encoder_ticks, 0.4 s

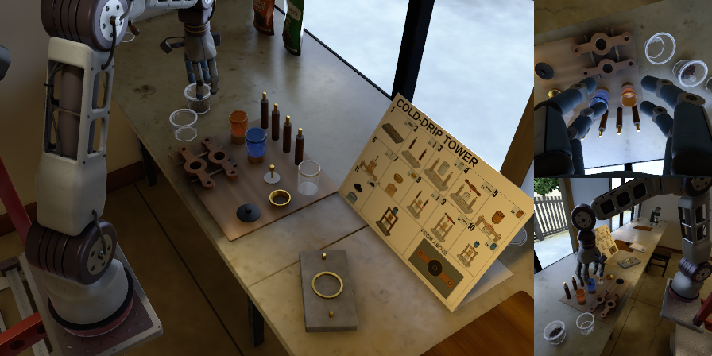R joints -37 22 94 0 64 -43, 750 327 237, 0 0 -100, 18 98 0, 55, tips 18 -40 147, 18 31 147, -18 31 147, -18 -31 147. Torso joints 315. Base. Camera 279 -761 1089, 36 60 -71, 85 -52 0
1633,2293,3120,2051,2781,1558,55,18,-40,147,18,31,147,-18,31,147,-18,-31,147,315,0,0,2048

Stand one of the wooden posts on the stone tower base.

1742,2358,3045,2049,2791,1522,34,18,-24,147,18,25,147,-18,25,147,-18,-25,147,315,0,0,2048
